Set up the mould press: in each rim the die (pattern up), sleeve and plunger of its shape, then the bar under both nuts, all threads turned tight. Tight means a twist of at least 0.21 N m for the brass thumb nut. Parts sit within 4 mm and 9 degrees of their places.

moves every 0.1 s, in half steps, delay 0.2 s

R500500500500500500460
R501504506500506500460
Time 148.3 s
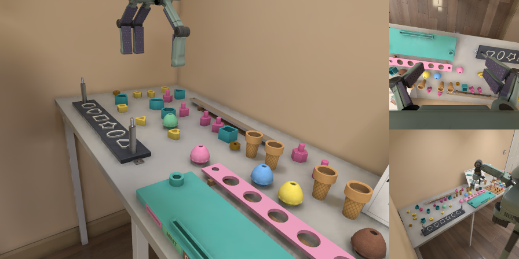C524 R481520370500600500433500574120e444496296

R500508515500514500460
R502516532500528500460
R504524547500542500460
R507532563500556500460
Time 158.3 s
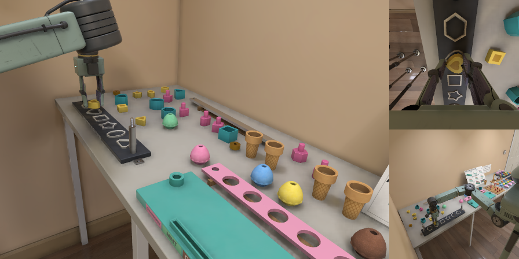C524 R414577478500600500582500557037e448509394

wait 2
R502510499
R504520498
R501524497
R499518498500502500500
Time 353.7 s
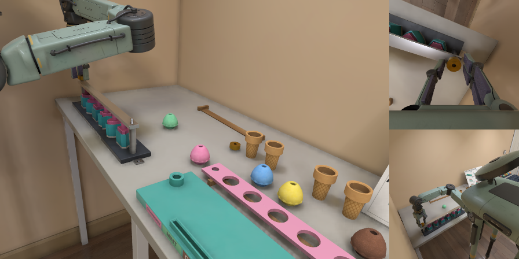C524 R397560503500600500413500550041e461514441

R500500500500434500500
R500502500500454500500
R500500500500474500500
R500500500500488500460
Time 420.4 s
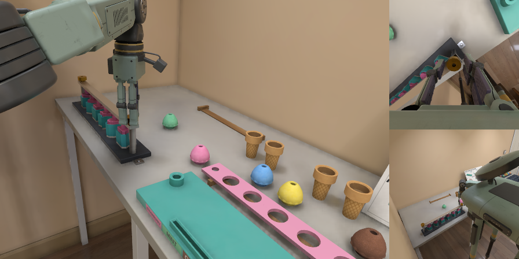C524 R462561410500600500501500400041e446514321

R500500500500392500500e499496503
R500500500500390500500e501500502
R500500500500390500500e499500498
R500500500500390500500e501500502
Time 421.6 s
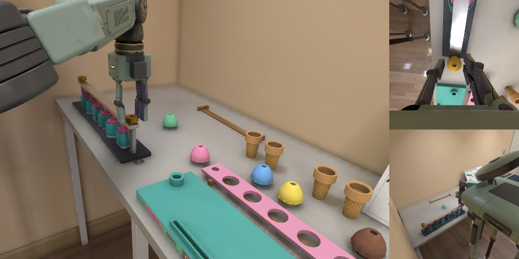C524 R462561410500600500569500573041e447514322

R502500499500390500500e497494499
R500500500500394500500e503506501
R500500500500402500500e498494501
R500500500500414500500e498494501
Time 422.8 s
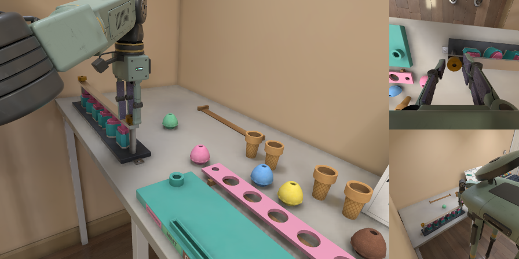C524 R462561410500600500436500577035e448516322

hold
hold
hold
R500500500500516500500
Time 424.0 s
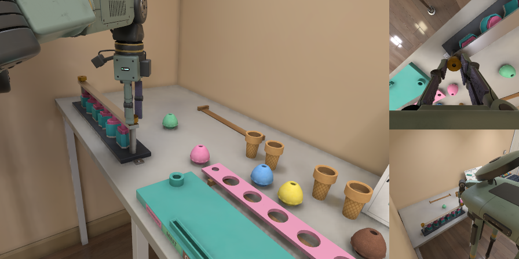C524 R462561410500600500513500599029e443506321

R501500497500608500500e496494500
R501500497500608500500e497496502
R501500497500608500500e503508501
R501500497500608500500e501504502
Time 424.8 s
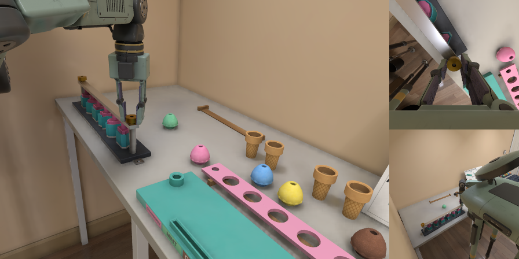C524 R462561410500600500599500489029e441502322

R499498498500606500500e500500500
R499498498500606500500e498496501
R499498498500608500500e496492500
R499498498500608500500e502506499
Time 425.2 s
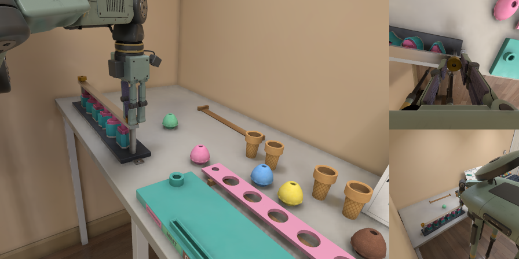C524 R462561410500600500563500423029e441502322

R499498498500610500500e500504500
R499498498500606500500e502506499
R499498498500606500500e496492500
R499498498500596500500e500500500
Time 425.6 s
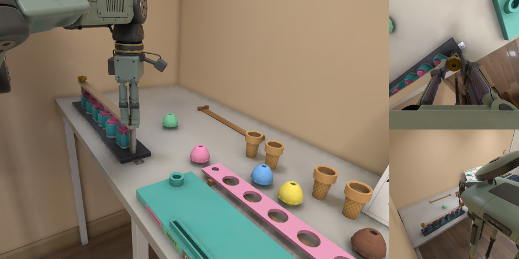C524 R462561410500600500490500400029e441502322

R500498500500588500500
R500498500500568500500e494486502
R500498500500548500500e499500498
R501498497500530500500e506516498
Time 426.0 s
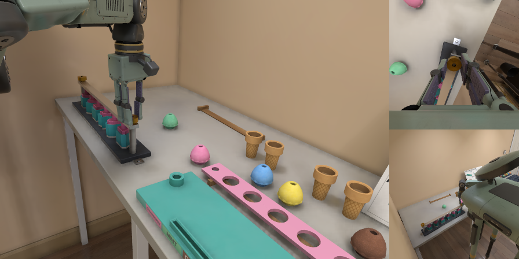C524 R462561410500600500433500426029e441501322

R501498497500516500500e507520496
R501498497500510500500
hold
hold
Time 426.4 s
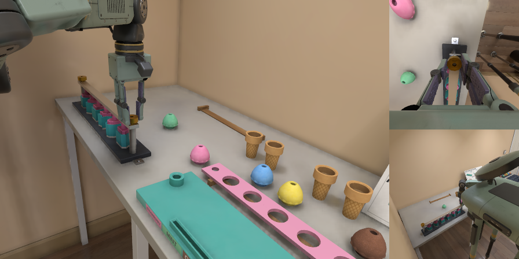C524 R462561410500600501421500439029e442503322

R501498497499514498500
R501498497499526498500
R501498497498530501500
R499498498498530501500
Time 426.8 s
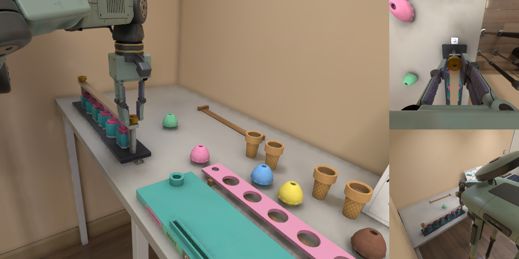C524 R462561410500600501417501444029e442503322

R499498498500526500500
R499498498500518500500
R499500498500510500500
hold
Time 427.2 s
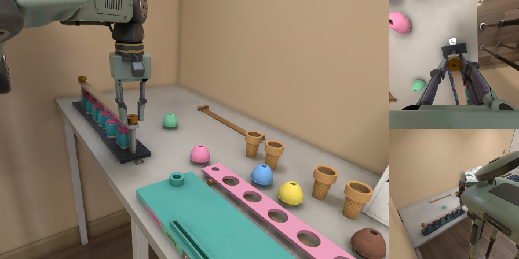C524 R463561410500600500408501460029e440499322

hold
R499500498500502500513
hold
hold
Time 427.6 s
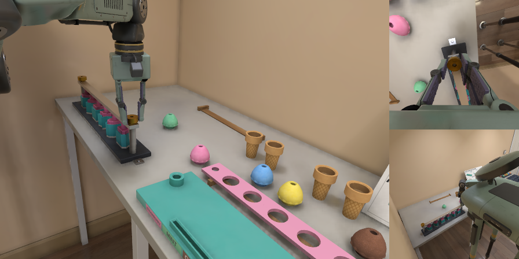C524 R463561410500600500407501462029e440499322

hold
R498498501
R498488501
R500474500500500500538
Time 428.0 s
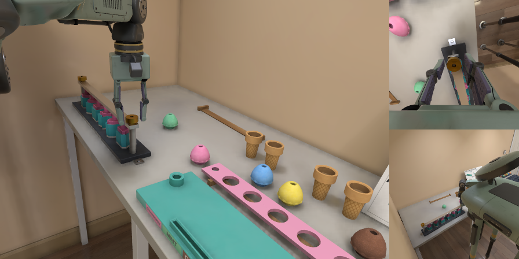C524 R462561409500600500407501463042e439499322

R501454502e498488504
R500438500e499488506
R500424500e510502508
R500418500e514504510
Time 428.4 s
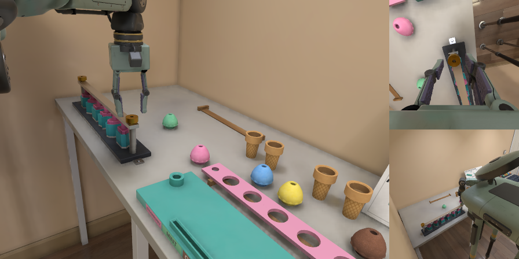C524 R462554410501600500407501463049e439497322

R500428500e507492512
R500442500e502484511
R500460500e505492508
R500474500e510502508
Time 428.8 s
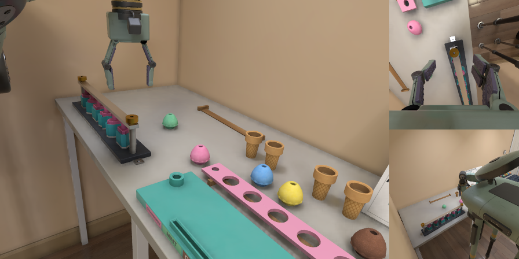C524 R462538409501600500407501463080e440496323

R502488499e510508505
R500496500e505502504
hold
hold
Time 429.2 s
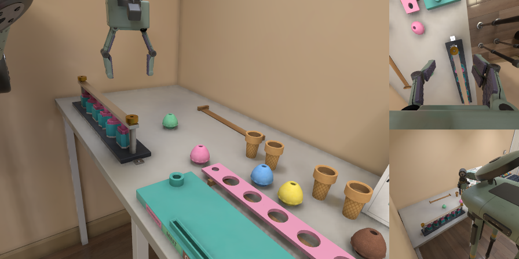C524 R462533409500600500407501463080e441496325

hold
hold
hold
hold
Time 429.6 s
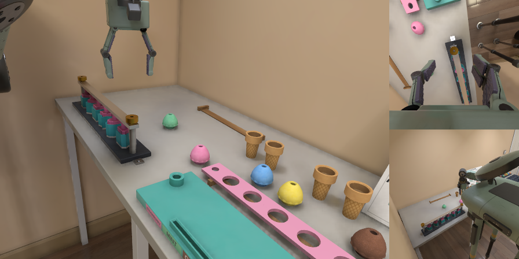C524 R462533410500600500407500463080e441496325

hold
hold
hold
hold
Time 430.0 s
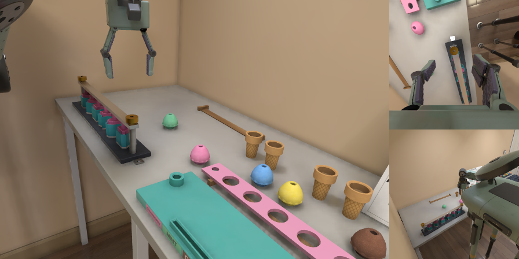C524 R462533410500600500407500463080e441496325

done
